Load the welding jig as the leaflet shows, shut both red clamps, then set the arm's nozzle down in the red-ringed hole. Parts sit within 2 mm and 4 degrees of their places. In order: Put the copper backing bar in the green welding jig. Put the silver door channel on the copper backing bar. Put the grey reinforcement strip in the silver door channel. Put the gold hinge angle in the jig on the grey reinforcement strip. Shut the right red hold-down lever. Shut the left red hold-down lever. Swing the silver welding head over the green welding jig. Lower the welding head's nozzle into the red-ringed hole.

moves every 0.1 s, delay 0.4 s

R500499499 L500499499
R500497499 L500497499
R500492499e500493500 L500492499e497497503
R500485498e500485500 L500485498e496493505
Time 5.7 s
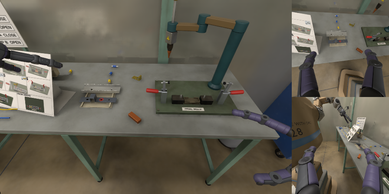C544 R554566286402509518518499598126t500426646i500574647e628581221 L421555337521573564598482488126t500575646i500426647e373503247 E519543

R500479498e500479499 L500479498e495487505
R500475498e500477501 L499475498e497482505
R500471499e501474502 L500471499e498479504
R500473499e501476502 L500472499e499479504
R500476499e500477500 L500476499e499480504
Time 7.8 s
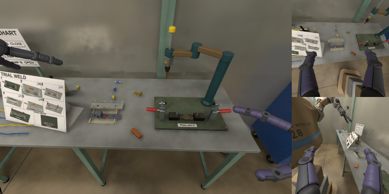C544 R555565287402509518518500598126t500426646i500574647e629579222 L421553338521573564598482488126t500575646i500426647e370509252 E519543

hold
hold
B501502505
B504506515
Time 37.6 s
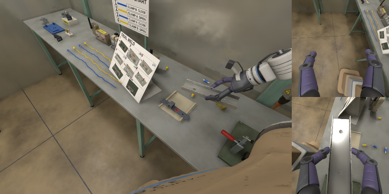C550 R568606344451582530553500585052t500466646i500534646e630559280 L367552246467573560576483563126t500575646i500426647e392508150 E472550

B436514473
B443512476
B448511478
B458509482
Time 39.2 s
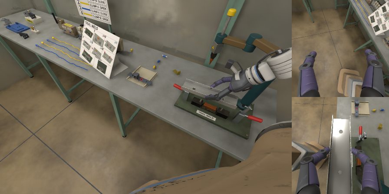C550 R567606345451582530553500585052t500466646i500534646e630559280 L366552246468574560576483563126t500575646i500426647e392508151 E472550

R520547500
R522548502
R523546507e496509500
R523542512e496506509
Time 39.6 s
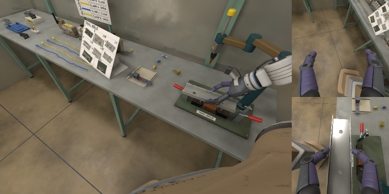C550 R570615344451582530553500585052t500466646i500534647e630562277 L366552246468573560576483563126t500575646i500426647e392508151 E472550

R522534519
R520525524
R520517528
R520513529
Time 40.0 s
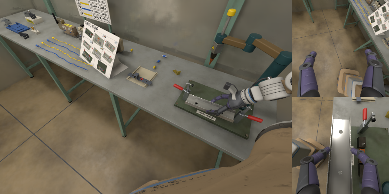C550 R579635346451582530553501585052t500466646i500534647e628568274 L366552246468573560576482563126t500575646i500426647e392508151 E472550

R520511530
R519510528
R514506521
R510502515
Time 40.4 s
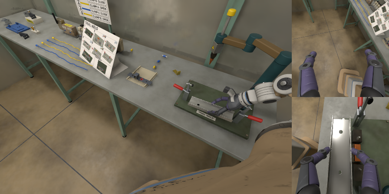C550 R586647354451582530553501585052t500466646i500534646e625569284 L366552246468573560576483563126t500575646i500426647e392508151 E472550

R506500508
R503499504
hold
R500498499
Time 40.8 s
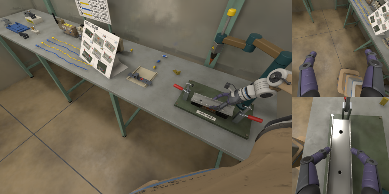C550 R594652365451582530553501585052t500466646i500534647e619569297 L366552246468573560576483563126t500575646i500426647e392508151 E472550

hold
hold
hold
hold
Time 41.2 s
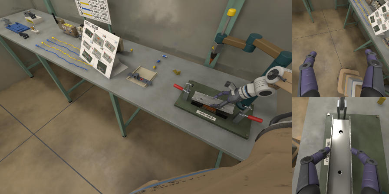C550 R596653369451582530553500585052t500466646i500534647e617569301 L366552246468573560576483563126t500575646i500426647e392508151 E472550

R500497498
hold
R500497498
hold
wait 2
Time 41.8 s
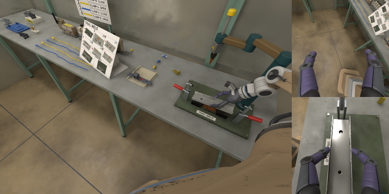C550 R596653369451582530553500585052t500466646i500534646e617569301 L366552246468573560576483563126t500575646i500426647e392508151 E472550

R500500498502500503500
R500502498503501505500
R500503498503501504500
R501503498502500502500
R500503498
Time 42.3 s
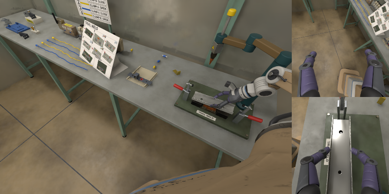C550 R596653369451582531553500585052t500466646i500534646e617569301 L366552246468573560576483563126t500575646i500426647e392508151 E472550

R500503499
R500503499
R500503499
R500504499
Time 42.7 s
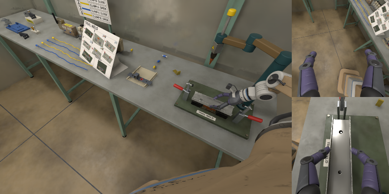C550 R596656368447578534554500584052t500466646i500534646e616571301 L366552246468573560576483563126t500575646i500426647e392508151 E472550

R499504498
R499504498
R500503498
R500503499
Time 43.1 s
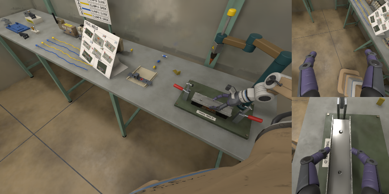C550 R597658369447578534554500584052t500466646i500535647e615572302 L366552246468573560576483563126t500575646i500426647e392508151 E472550

R500503499
hold
R500498499
R500498498
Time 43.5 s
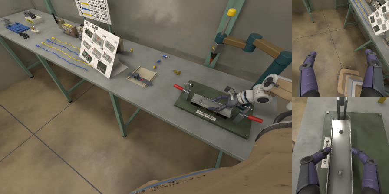C550 R596660368447578534554500584052t500466646i500535647e613573303 L366552246468573560576483563126t500575646i500426647e392508150 E472550

hold
hold
hold
hold
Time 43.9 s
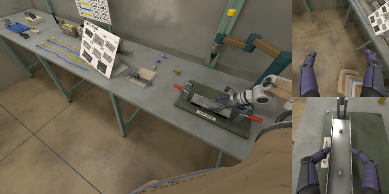C550 R597661369447578534554500584052t500466646i500535647e612573305 L366552246468573560576483563126t500575646i500426647e392508151 E472550

Rt500515497i500476494
Rt500507499i500488498
R500497498t500499500i500500501
Rt500498500i500502500
Rt500496500i500504500
Rt500492500i500507499
R499496499t500493500
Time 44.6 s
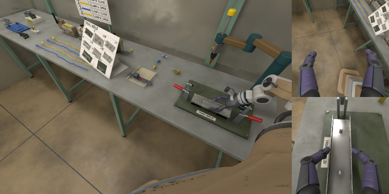C550 R597661369447578534554500584052t500466646i500535647e612573304 L366552246468573560576483563126t500575646i500426647e392508151 E472550

R498487498t500496500i500503500
R498477496
R495471491
R491470485499500499500
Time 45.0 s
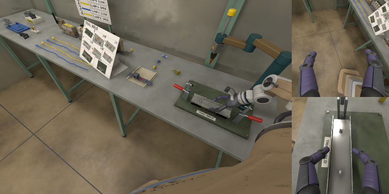C550 R597660368447578534554500584062t500461646i500539647e613573304 L366552246468573560576483563126t500575646i500426647e392508151 E472550

R482473474498500498500
R477476467498499497500
R479482469498499497500
R485487478
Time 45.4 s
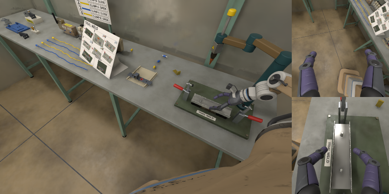C550 R596653367447578534554500584069t500457646i500543647e619570297 L366552246468573560576483563126t500575646i500426647e392508151 E472550

R491493487
hold
hold
hold
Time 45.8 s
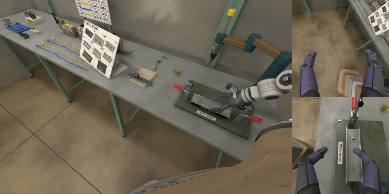C550 R588644356451582531554500584069t500457646i500543647e626568284 L366552246468573560576483563126t500575646i500426647e392508151 E472550

hold
hold
R500499499
R500499500
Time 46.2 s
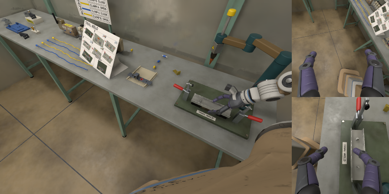C550 R586643353451582531553500585069t500457646i500542647e626569280 L366552246468573560576483563126t500575646i500426647e392508151 E472550

hold
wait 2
B501501499
B505505497
B512510493
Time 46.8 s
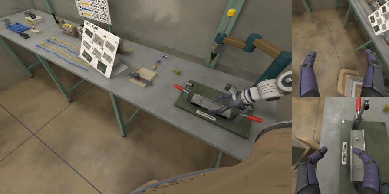C550 R586643353451582531553500585069t500457646i500543647e626569281 L366552246468573560576483563126t500575646i500426647e392508151 E472550

R498499499500500499500 B518515489
B524521486
B530526482
B535530479
B541534476
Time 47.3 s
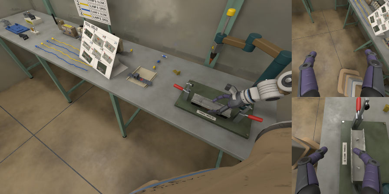C550 R586643354451581531553500585069t500457646i500542647e625569282 L366552246467573560576483563126t500575646i500426647e390508152 E472550

B546538473
B549541471
B552544469
B554545468
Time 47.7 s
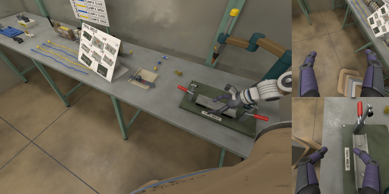C550 R586643353451582531553500585069t500457646i500542647e624569281 L366552246468573560576482563126t500575646i500426647e388508153 E472550

R499498500 B555545467
B556546467
B556547467
B555546467
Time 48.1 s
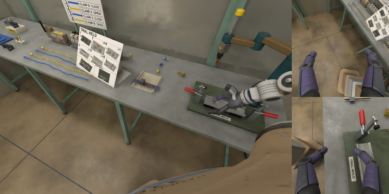C550 R586643353451582531553500585069t500457646i500543647e626569281 L366552246467573560576483563126t500575646i500426647e391508151 E472550

B553544468
B552543469
B548541472
B544537474
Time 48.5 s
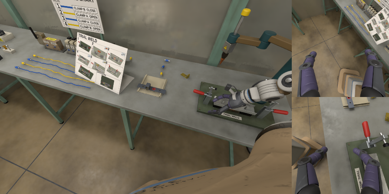C550 R586643353451582531553500585069t500457646i500543647e626569281 L366552246468573560576483563126t500575646i500426647e392508151 E472550

B541534476
B535529479
B529525482
B523520486
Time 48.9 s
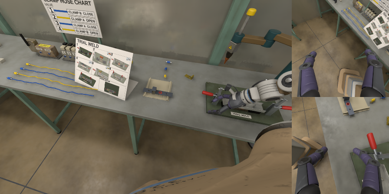C550 R586642353452582531553500585069t500457646i500542647e625569281 L366552246468574560576482563126t500575646i500426647e389508153 E472550

B517515490
B512510493
hold
hold
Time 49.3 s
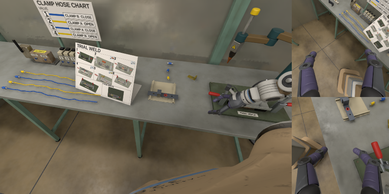C550 R587643353452582531553500585069t500457646i500542647e627569280 L367552246468574560576482563126t500575646i500426647e393508150 E472550

hold
hold
hold
hold
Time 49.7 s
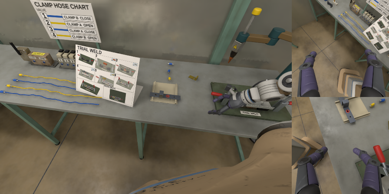C550 R587642353452582531553500585069t500457646i500542647e628569280 L367552246468574560576482563126t500575646i500426647e393508150 E472550

hold
hold
hold
R494498501501507501500t500511500i500488500
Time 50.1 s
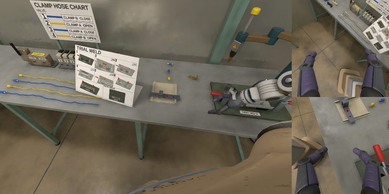C550 R586643353451582531553500585069t500457646i500543647e626569281 L366552246468573560576483563126t500575646i500426647e391508151 E472550

R484498505502515503500t500504500i500494500
R469497511504523504500t500503500i500497500
R455496517505527504500t500505500i500495500
R446495521505527504500t500507499i500490498
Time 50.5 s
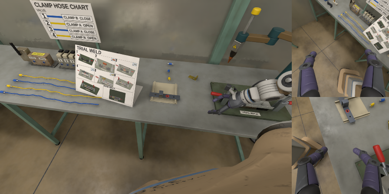C550 R586643353451582531553500585069t500457646i500543647e626569281 L366552246468573560576483563126t500575646i500426647e392508151 E472550

R443496524505525504500t500504500i500495500
R442499526506524503500t500505499i500493499
R443502527506522502500t500500501i500502501
R445504527505521502500e444536512
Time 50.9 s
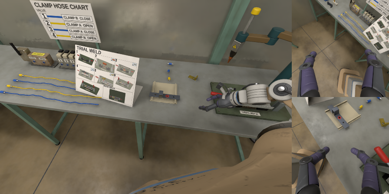C550 R575642358459578547575500566056t500464646i500536647e621580275 L366552246467573560576483563126t500575646i500426647e392508151 E472550

R446507527505522502500e447525521
R451513526505522501500e450514532
R458519524505522500500e447506539
R467522525506522499500
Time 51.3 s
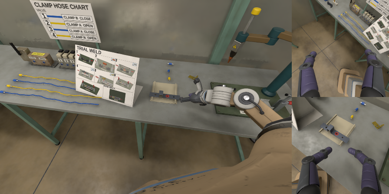C550 R552642370475573564593500537041t500470646i500528646e604597278 L366552246467573560576483563126t500575646i500426647e392508151 E472550

R476524523506520499500
R487520518505514498500
R494515511
R500509506501503499500
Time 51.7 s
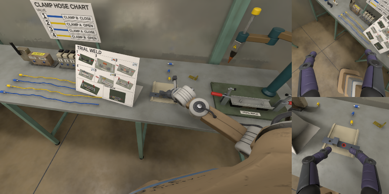C550 R534646380491569571599501512046t500468646i500531647e582604290 L366552246468573560576483563126t500575646i500426647e392508151 E472550

R502506503
hold
hold
hold
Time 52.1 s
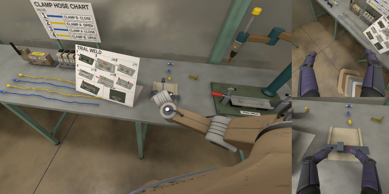C550 R525656389510565576599500487046t500468647i500531647e564604298 L367552246468573560576482563126t500575646i500426647e393508150 E472550

hold
hold
R503499500
hold
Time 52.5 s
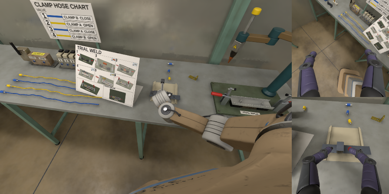C550 R525658390511565576599500486046t500468647i500531647e561603298 L367552246468573560576482563126t500575646i500426647e393508151 E472550

hold
R502500501
R502506505501501500500
R503512509
R503516511500501500500
R503517511t500506500i500494500
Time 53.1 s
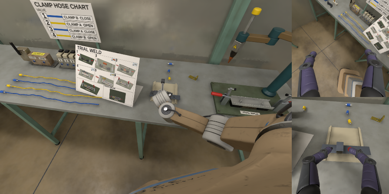C550 R525658390511565576599500486046t500468647i500531647e562603298 L367552246468573560576482563126t500575646i500426647e393508151 E472550

R502514509
R503511506t500511500i500489500
R502507503t500513500i500487500
R502502502t500507500i500494500
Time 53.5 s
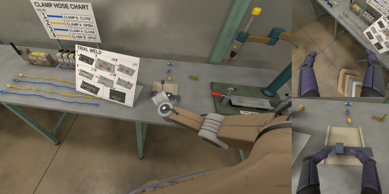C550 R526661393512564576599500485046t500468647i500531647e557602300 L367552246468573560576482563126t500575646i500426647e393508151 E472550

Rt500505497i500493497
R502500500t500512493i500480490
Rt500520489i500469483
Rt500521490
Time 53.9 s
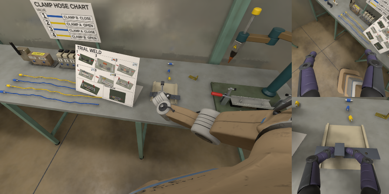C550 R527668396512564576599500485029t500477647i500523647e552600302 L367552246468573560576482563126t500575646i500426647e393508150 E472550

Rt500522490i500469485
hold
hold
R500498499
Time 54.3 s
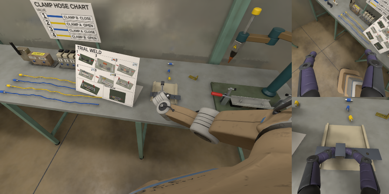C550 R527668397512564576599500485020t500481645i500518646e552600303 L367552246468573560576482563126t500575646i500426647e393508151 E472550

hold
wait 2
R502485499
R502471499e520503499
R502459499e524502501
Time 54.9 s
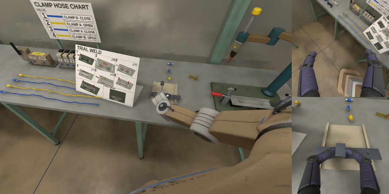C550 R526668396512564576599500485019t500482645i500518645e552600302 L367552246468573560576482563126t500575646i500426647e393508150 E472550

R503453498e521499503
R509450496e525499502
R518453491e530498501
R531462484e540499496
R542469478e548498490
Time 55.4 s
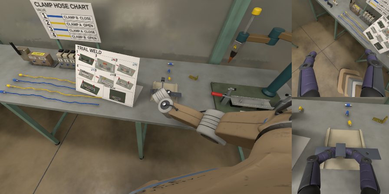C550 R527661396512564576599500485019t500482645i500518646e559601302 L367552246468573560576482563126t500575646i500426647e393508150 E472550

R550478475500501500500e551497483
R553484474e549496476
R554489474e545496468
R554491474e541497459
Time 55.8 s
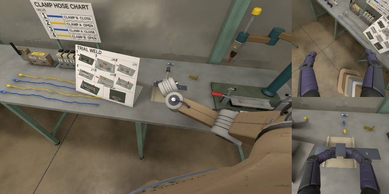C550 R533641392511564576599500485019t500482645i500518646e572601301 L367552246468574560576482563126t500575646i500426647e393508150 E472550

R554493474e534498451
R553494475e525499447
R555496475e519497446
R556497475e518492450
